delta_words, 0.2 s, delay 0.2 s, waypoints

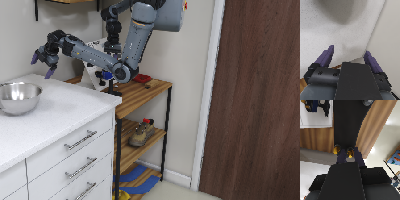R -178 578 1953, -2 100 -1, 100 2 -7, 27. L -499 544 1667, -48 83 30, -73 -56 39, 94. Base. Camera 787, 3 37 93, 100 -7 0

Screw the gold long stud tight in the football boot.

R down 2 tipaway 1 ccw 24 tipright 1 L down 1 tipright 1 B500500500
